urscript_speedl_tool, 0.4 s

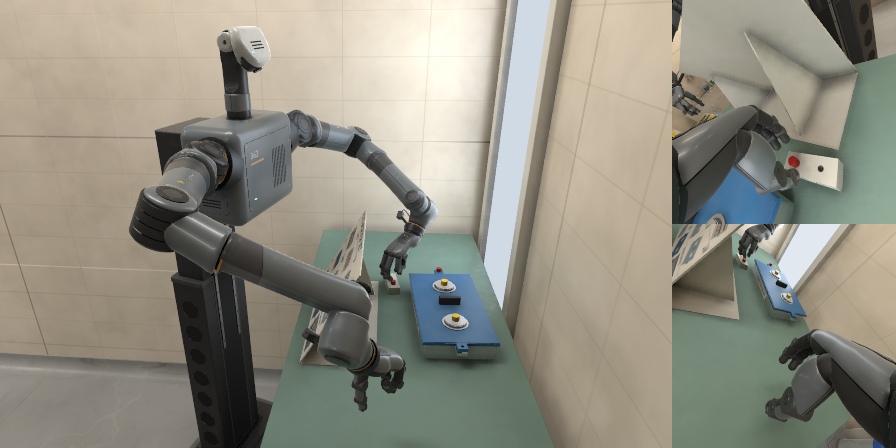R 70 671 706, 0 100 1, 72 -1 69, 58, tips 16 9 123, 27 83 125, 6 84 124, -13 40 66. L 173 746 1301, -5 100 -6, 71 8 70, 40, tips 16 -19 123, 26 -76 124, 6 -75 124, -13 -41 67. Base. Camera 810, 0 40 91, 100 1 0

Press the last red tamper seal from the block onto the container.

speedl(in_tool([0.000, 0.000, 0.000, 0.00, 0.00, 0.00]), a=5) # right
rq_move(102) # right
set_thumb([0.000, 0.000, 0.000]) # right
set_index([0.000, 0.000, 0.000]) # right
set_middle([0.000, 0.000, 0.000]) # right
set_ring([0.000, 0.000, 0.000]) # right
speedl(in_tool([-0.003, 0.002, 0.045, 0.00, 0.00, 0.00]), a=5) # left
rq_move(175) # left
set_thumb([0.000, -0.013, 0.000]) # left
set_index([-0.001, 0.015, 0.000]) # left
set_middle([0.000, 0.015, 0.000]) # left
set_ring([0.000, 0.000, 0.000]) # left
set_base([0.000, 0.000, 0.000])
